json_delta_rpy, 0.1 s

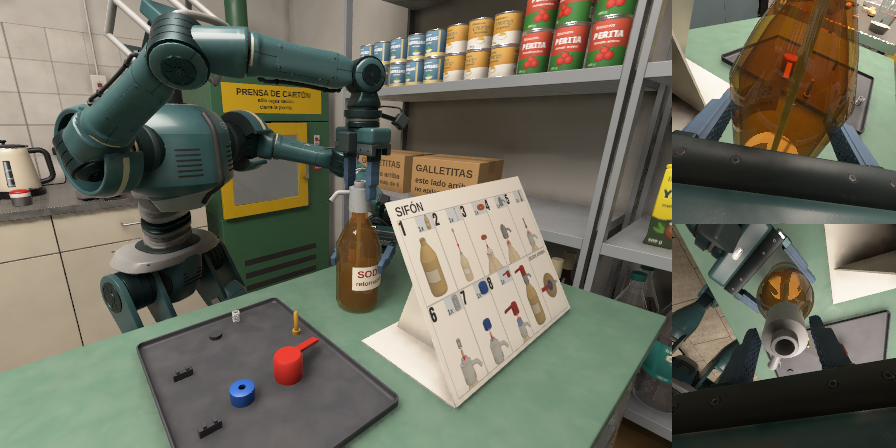R 532 -7 248, -1 1 -100, 88 -47 -1, 54. L 533 -12 98, 4 -97 -25, -100 -4 -1, 92. Base. Camera 783 -618 382, -43 86 -29, 89 45 1

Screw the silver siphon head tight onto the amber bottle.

{"right": {"position": {"x": -0.2, "y": 0.0, "z": 5.4}, "rotation": {"roll": -0.1, "pitch": 0.0, "yaw": 2.3}}, "left": {"grip": 0.75}}
